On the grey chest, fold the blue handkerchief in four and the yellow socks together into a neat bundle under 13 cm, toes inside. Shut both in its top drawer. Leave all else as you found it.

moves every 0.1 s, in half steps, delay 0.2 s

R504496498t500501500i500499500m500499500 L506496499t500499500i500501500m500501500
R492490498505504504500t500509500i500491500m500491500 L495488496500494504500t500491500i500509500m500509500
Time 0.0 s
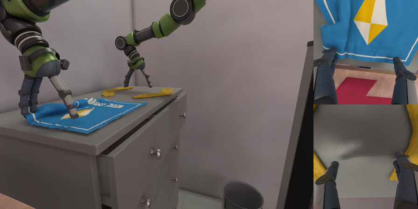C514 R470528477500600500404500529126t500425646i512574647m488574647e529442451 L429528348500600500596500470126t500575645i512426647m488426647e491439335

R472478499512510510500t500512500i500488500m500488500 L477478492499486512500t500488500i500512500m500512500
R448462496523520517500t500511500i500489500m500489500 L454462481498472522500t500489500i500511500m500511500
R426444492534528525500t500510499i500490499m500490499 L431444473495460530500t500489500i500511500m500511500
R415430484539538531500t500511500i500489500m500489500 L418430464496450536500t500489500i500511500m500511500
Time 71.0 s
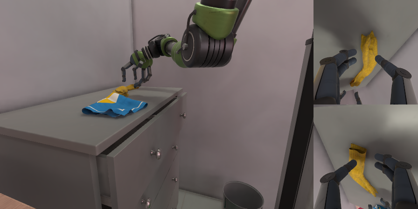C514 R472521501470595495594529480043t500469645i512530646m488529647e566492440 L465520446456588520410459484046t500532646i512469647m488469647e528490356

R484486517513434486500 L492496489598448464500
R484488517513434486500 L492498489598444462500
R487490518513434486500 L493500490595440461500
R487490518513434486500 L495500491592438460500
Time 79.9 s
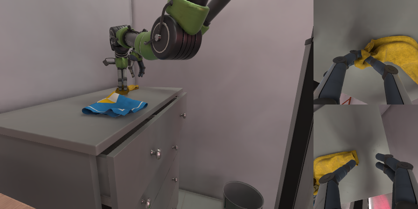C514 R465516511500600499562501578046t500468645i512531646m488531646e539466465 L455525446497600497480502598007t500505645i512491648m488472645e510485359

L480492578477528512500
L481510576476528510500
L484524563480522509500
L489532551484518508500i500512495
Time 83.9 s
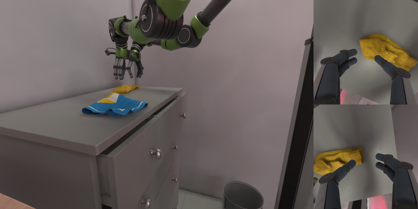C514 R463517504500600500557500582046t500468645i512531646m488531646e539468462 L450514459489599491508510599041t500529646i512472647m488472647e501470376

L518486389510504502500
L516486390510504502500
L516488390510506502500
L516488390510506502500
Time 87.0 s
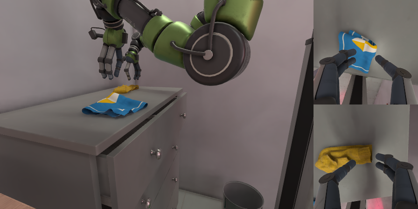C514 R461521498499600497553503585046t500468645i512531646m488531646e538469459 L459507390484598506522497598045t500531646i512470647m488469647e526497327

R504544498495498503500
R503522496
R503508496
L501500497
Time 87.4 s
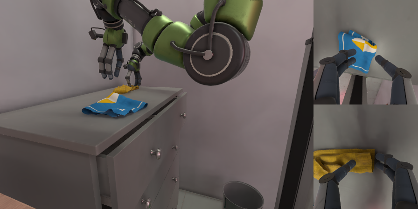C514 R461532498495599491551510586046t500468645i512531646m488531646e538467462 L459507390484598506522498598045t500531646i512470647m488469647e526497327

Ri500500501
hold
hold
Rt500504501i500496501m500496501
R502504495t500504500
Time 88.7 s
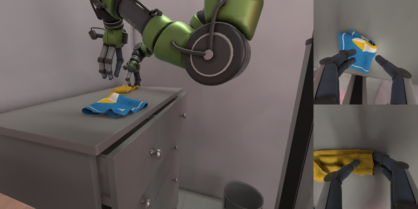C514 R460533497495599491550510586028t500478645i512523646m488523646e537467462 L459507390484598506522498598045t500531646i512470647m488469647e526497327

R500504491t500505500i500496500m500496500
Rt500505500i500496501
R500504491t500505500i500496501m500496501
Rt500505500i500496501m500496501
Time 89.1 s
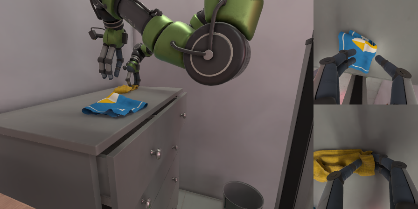C514 R460533496495599491550510586019t500483646i512519646m488519646e537467461 L459507390484598506522498598045t500531646i512470647m488469647e526497327

R501504493t500505500i500495500m500496500
R501506493t500505500i500495500m500495500
R500506491t500506500i500495500m500495500
Rt500506500i500495500m500495500
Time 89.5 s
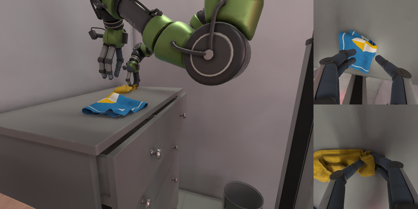C514 R460533496495599491550511586010t500488646i512515647m488515647e537467461 L459507390484598506522497598045t500531646i512470647m488469647e526497327

R501506493t500501500i500495500m500495500
R502506495t500499500i500494500m500494500
R502506495i500493499m500493499
Ri500493499m500493499
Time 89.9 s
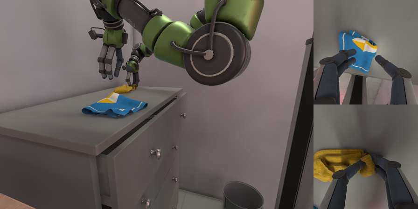C514 R459533495495599491550511586003t500491646i512511647m488511647e537467461 L459507389484598506522497598045t500531646i512470647m488469647e526497327

R501506493i500493499m500493499
Ri500493499m500493499
Ri500492499m500493499
Rt500504498i500496498m500496498
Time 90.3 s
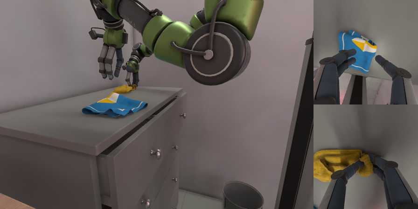C514 R459533495495599491550511586002t500489646i512508648m488508648e537467461 L459507390484598506522498598045t500531646i512470647m488469647e526497327

Rt500509497i500494497m500494497
Rt500512495i500491495m500491495
Rt500512495
hold
hold
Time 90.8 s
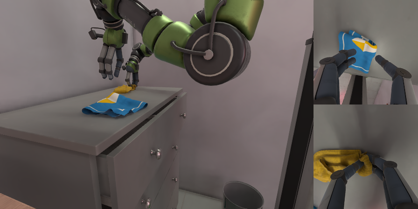C514 R459533495495599491550511586000t500489646i512506647m488506647e537467461 L459507390484598506522497598045t500531646i512470647m488469647e526497327

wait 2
R502494495505500497500
R502482490511500494500
R497464481516500492500
R491448471521500489500
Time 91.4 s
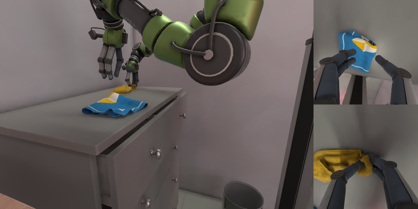C514 R459533495495600492550510586000t500489646i512506647m488506647e537468460 L459507390484598506522498598045t500531646i512470647m488469647e526497327

R486440460523498488500
R482440449526496489500
R476450438524496490500
R472462431524496490500
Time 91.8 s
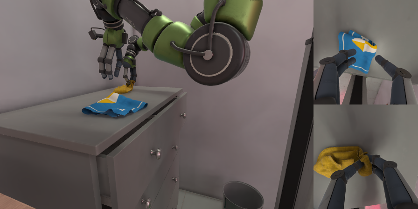C514 R457525490501600503550496587000t500489646i512506647m488506647e537471455 L459507390484598506522498598045t500531646i512470647m488469647e526497327

R469478424526496489500
R468490422526496489500
R468504422527496488500
R469514424526494489500
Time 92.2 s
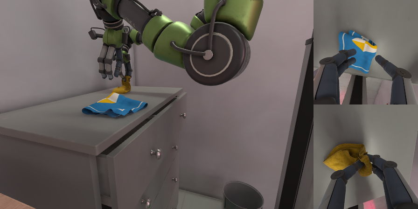C514 R452519479507598518547481586000t500490645i512506647m488506647e534473447 L459507390484598506522498598045t500531646i512470647m488469647e526497327

R473524433524496490500
R478528441521496493500
R486528456517498493500
R490522469512498496500
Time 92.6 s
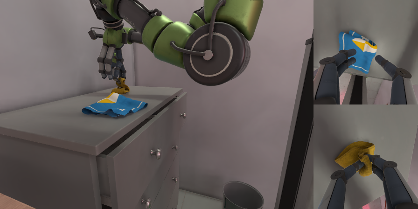C514 R447522467513594533543465583000t500490645i512506647m488506647e530473438 L459507389484598506522497598045t500531646i512470647m488469647e526497327

R495512482
hold
R502502499502500499500
hold
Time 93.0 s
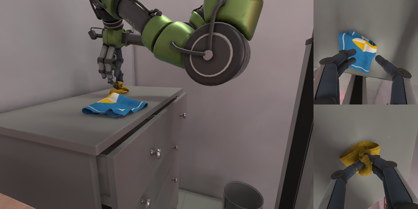C514 R445525463515591539541459581000t500490645i512506647m488506647e528472433 L459507389484598506522497598045t500531646i512470647m488469647e526497327

hold
hold
R499500498500502500500
R495502496501504497500
R490506494503508494500
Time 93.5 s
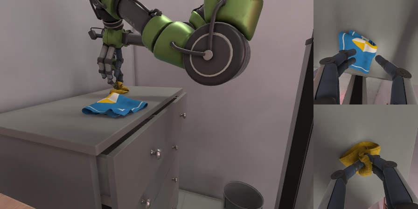C514 R445525463515591540541458581000t500490645i512506647m488506647e528472433 L459507389484598506522497598045t500531646i512470647m488469647e526497327

R486508494504510491500
R486508494504510491500
R491508496503508494500t500510496
R496504497501506497500t500505498i500497498m500497498
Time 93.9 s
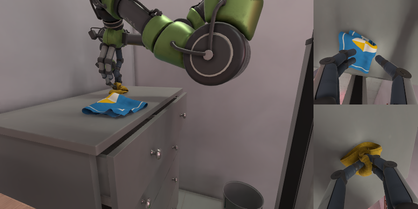C514 R443527462521589540543455578000t500490645i512506647m488506647e525469433 L459507390484598506522497598045t500531646i512470647m488469647e526497327

Rt500495499i500508499m500508499
Rt500488500i500515499m500515499
Rt500486501i500516500m500515500
Rt500490501
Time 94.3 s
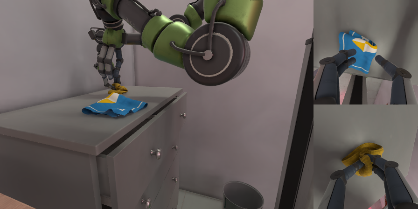C514 R442528461524588540545453576004t500488645i512509647m488509646e521466433 L459507389484598506522497598045t500531646i512470647m488469647e526497327

Rt500496500i500505500m500505500
hold
R504498498
R498498492
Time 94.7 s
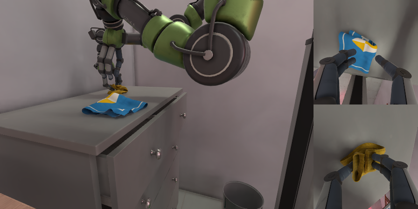C514 R442528462524589540545453576028t500477645i512522647m488522647e521466433 L459507389484598506522497598045t500531646i512470647m488469647e526497327

R494496485
R488492477
R486488469496500502500
R483476468489500506500
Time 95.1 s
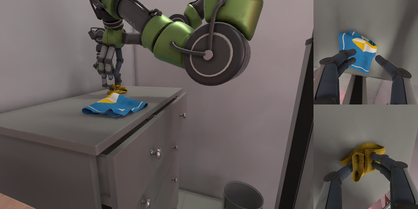C514 R441528460524589540545453576028t500477645i512522646m488522646e521465432 L459507390484598506522497598045t500531646i512470647m488469647e526497327

R487462471481500512500
R492450481471500518500
R501444493462500522500t500495500i500505500m500504500
R507444510457500525500t500487500i500513500m500513500
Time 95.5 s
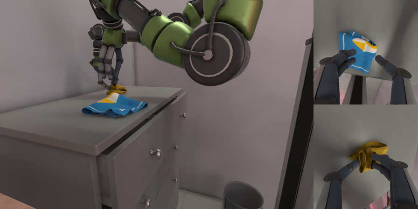C514 R438523455520592534547460579028t500477645i512522646m488522646e520464431 L459508389484598506522497598045t500531646i512470647m488469647e526497327

R516450521457500525500t500482500i500518500m500518500
R517460527462500522500i500515500
R518472525469500519500
R511482517
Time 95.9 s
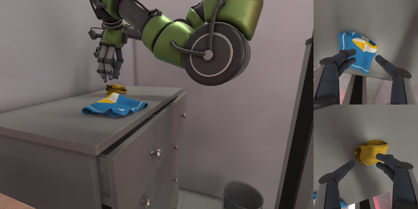C514 R439515456506599511550487586054t500464645i512535647m488535647e525468437 L459507390484598506522497598045t500531646i512470647m488469647e526497327

R508490507489500506500
R504496500496500502500
hold
hold
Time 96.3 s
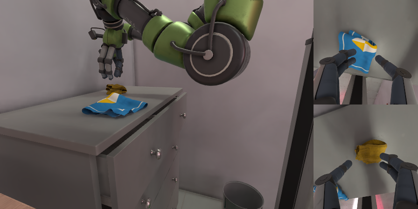C514 R440512458500600500551500586065t500459645i512541646m488540646e528470441 L459507390484598506522497598045t500531646i512470647m488469647e526497327

hold
hold
R503500501
R504500503
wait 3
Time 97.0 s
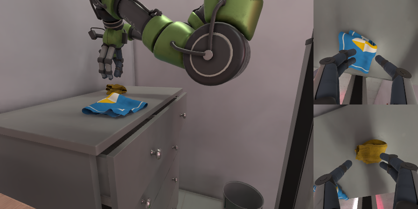C514 R440512458500600500551500586065t500458645i512541646m488540646e529470441 L459507390484598506522497598045t500531646i512470647m488469647e526497327

R504518491500510500500
R504536482500520500500
R503556476500526500500
R501560477500526500500
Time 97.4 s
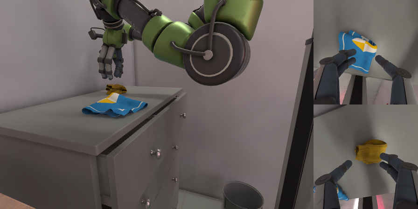C514 R441514458500600500553500585065t500458645i512541646m488540646e529471441 L459507390484598506522497598045t500531646i512470647m488469647e526497327

R502560483500520500500
R502552492
R503546496
R502542499
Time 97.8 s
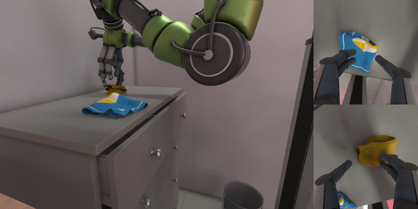C514 R441524455500600500564500577065t500458645i512541646m488540646e532475438 L459507389484598506522497598045t500531646i512470647m488469647e526497327

R502536499
R504530498
R504520498
hold
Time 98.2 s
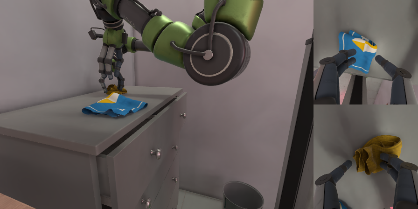C514 R440531455500600500565500576065t500458645i512541646m488541646e533475438 L459507390484598506522497598045t500531646i512470647m488469647e526497327

hold
Ri500500502m500500501
hold
R504514500
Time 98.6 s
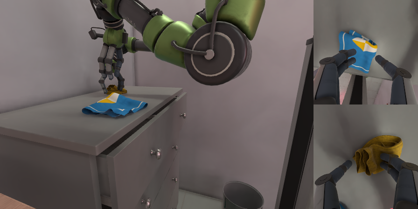C514 R440531455500600501565499576066t500458645i512541645m488541646e533475438 L459507389484598506522497598045t500531646i512470647m488469647e526497327

Rt500504500i500495501m500496500
Rt500505500m500495500
Rt500505500
Rt500505500i500495501m500495500
Rt500505500i500495501
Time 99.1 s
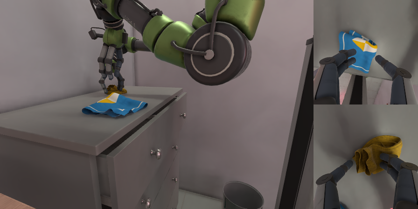C514 R440531455501600502565498576061t500462645i512540646m488540646e532475438 L459507389484598506522497598045t500531646i512470647m488469647e526497327

Rt500505500m500495500
Rt500505500i500495501
Rt500505500m500495501
Rt500505500i500495501
